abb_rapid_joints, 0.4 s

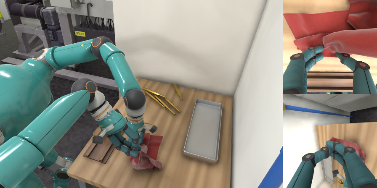R joints 131 76 -78 119 -105 93 87, 559 -217 1060, 61 -20 -77, -73 22 -64, 0, tips 0 2 142, 12 -1 146, -12 -4 143. L joints 140 25 -108 67 -54 73 -47, 543 -69 904, 0 0 -100, -31 -95 0, 32, tips 0 25 146, 12 -24 147, -12 -24 147. Torso joints 383. Base. Camera 606 -624 1583, -6 80 -60, 100 8 1
T_ROB_R: MoveAbsJ [130.9,76.5,-77.5,118.9,-104.8,92.7,87.0], vmax, fine, tool0;
T_ROB_R: g_MoveTo 0.0;
T_ROB_R: Set_thumb [0.0,2.3,141.7];
T_ROB_R: Set_index [11.5,-1.4,145.9];
T_ROB_R: Set_middle [-11.5,-4.5,142.8];
T_ROB_L: MoveAbsJ [139.9,24.6,-108.2,67.1,-54.5,73.1,-46.6], vmax, fine, tool0;
T_ROB_L: g_MoveTo 31.9;
T_ROB_L: Set_thumb [0.0,24.9,145.6];
T_ROB_L: Set_index [11.5,-24.3,146.6];
T_ROB_L: Set_middle [-11.5,-23.9,146.6];
Set_torso [383.4];
Set_base [0.0,0.0,0.0];

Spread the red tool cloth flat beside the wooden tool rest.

T_ROB_R: Set_thumb [0.0,18.2,131.3];
T_ROB_R: Set_index [11.5,-17.7,135.7];
T_ROB_R: Set_middle [-11.5,-16.0,136.4];
T_ROB_L: MoveAbsJ [139.5,24.4,-108.3,67.1,-54.8,72.6,-46.5], vmax, fine, tool0;
T_ROB_L: g_MoveTo 31.7;
T_ROB_L: Set_thumb [0.0,24.8,145.6];
T_ROB_L: Set_index [11.5,-24.1,146.6];
T_ROB_L: Set_middle [-11.5,-23.8,146.6];
